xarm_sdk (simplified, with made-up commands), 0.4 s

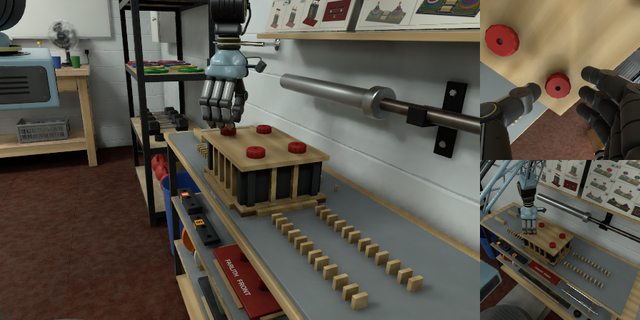R 591 42 184, 0 0 -100, -85 -53 0, 54, tips 0 -39 176, 30 37 178, 0 38 178, -30 37 178. Camera 180 -800 389, 44 83 -33, 88 -47 1
arm.set_servo_cartesian([590.7, 41.5, 184.0, 179.9, 0.1, -57.8])
arm.set_gripper_position(300)
arm.move_thumb(0.0, -39.4, 175.5)
arm.move_index(30.3, 37.3, 178.2)
arm.move_middle(0.0, 37.7, 178.3)
arm.move_ring(-30.3, 37.3, 177.9)

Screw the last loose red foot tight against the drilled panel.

arm.set_servo_cartesian([590.7, 47.4, 182.4, 180.3, -0.1, -50.8])
arm.set_gripper_position(301)
arm.move_thumb(0.0, -39.3, 175.6)
arm.move_index(30.3, 37.6, 178.3)
arm.move_middle(0.0, 37.4, 178.2)
arm.move_ring(-30.3, 37.0, 177.9)
